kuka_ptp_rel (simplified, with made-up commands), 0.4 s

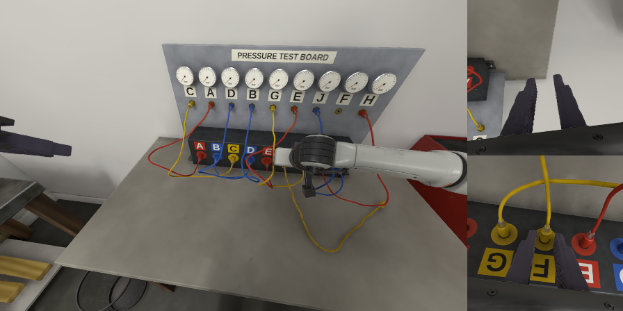R joints 79 50 -89 120 -139 82 -95, 546 -226 79, 63 -13 -76, 21 98 0, 26. L joints 117 90 -87 131 -97 82 -139, 443 369 264, 64 -1 -77, 0 100 0, 26. Torso joints 360. Base. Head -4 42. Camera 154 -6 485, 74 -5 -67, -7 -100 0

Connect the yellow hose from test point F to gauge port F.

R: PTP_REL {A1 7.53, A2 0.84, A3 6.00, A4 7.40, A5 10.71, A6 10.71, A7 0.65}
